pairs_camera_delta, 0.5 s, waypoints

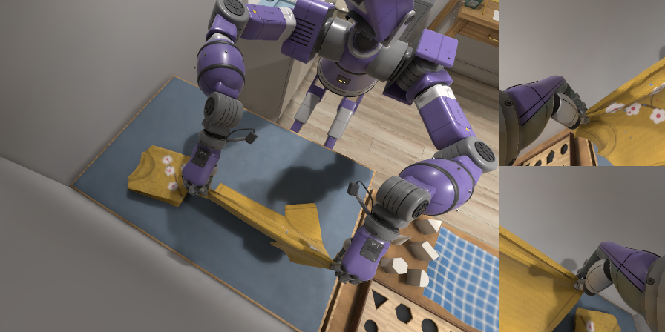R -123 65 601, -15 58 80, -47 67 -57, 0, tips 16 35 124, 22 49 125, 4 47 125, -12 47 122. L 208 239 538, -15 58 80, 47 -67 57, 0, tips 15 -35 125, 21 -50 126, 4 -50 126, -12 -47 122. Base. Camera 785, 3 -40 -92

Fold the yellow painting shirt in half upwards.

R: position x=-13 y=+0 z=-69 rotation rx=-7.4 ry=-4.0 rz=+1.4 thumb thumb_x=+7 thumb_y=+46 thumb_z=-27 index index_x=-5 index_y=-28 index_z=-16 middle middle_x=+1 middle_y=-14 middle_z=-8 ring ring_x=+0 ring_y=+1 ring_z=+0 | L: position x=-12 y=+0 z=-69 rotation rx=-7.7 ry=-4.1 rz=+1.5 grip=+1 thumb thumb_x=+7 thumb_y=-46 thumb_z=-27 index index_x=-3 index_y=+27 index_z=-15 middle middle_x=+1 middle_y=+16 middle_z=-10 ring ring_x=+0 ring_y=+0 ring_z=+0 | base forward=+0 left=+0 turn_left=+0.0
